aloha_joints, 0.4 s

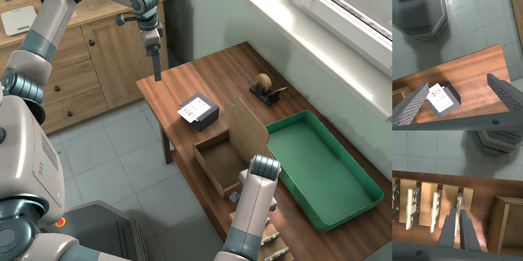R joints 86 37 -84 89 87 -93 44, 670 -226 69, 0 0 -100, -13 99 0, 9. L joints 122 58 -102 114 112 -97 56, 503 330 257, 0 0 -100, 0 100 0, 128. Torso joints 579. Camera 384 -560 1035, 18 57 -80, 95 -30 0
[2.138, 1.017, -1.786, 1.998, 1.949, -1.695, 0.973, 1.00, 1.502, 0.644, -1.469, 1.549, 1.515, -1.625, 0.775, 0.07, 0.579]

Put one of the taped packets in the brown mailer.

[2.142, 1.016, -1.783, 1.994, 1.953, -1.700, 0.972, 1.00, 1.538, 0.646, -1.488, 1.552, 1.545, -1.626, 0.773, 0.00, 0.576]
